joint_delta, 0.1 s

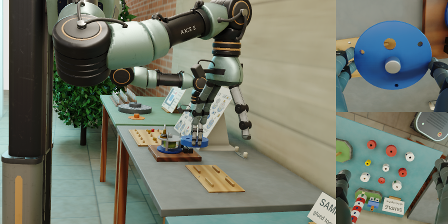R joints 0 54 125 59 -108 -90, 384 -370 349, 3 0 -100, -50 87 -1, 126, tips 0 -75 146, 12 74 147, -12 74 147. L joints 8 23 81 23 -90 -95, 457 395 129, 0 0 -100, 3 100 0, 109, tips 0 64 146, 12 -61 147, -12 -61 147. Torso joints 930. Base. Camera 191 -1199 519, 9 98 -18, 99 -8 7

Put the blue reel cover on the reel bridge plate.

R500500500499500500500t500500500i500500500m500500500 L466595526596504502485t500486502i500512501m500511501 B500500500
